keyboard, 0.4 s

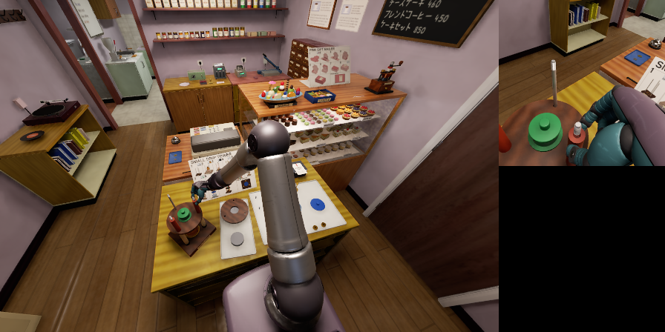R -265 691 466, -35 87 -34, -70 -1 71, 8, tips 17 30 124, 16 61 125, 7 45 62, -10 43 56, -22 42 51. Base. Camera 979, 0 70 72, 100 0 0

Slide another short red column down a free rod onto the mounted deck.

> f1 z9 thumb -1 -16 3 index -1 17 3 middle 0 0 2 ring 0 -1 2
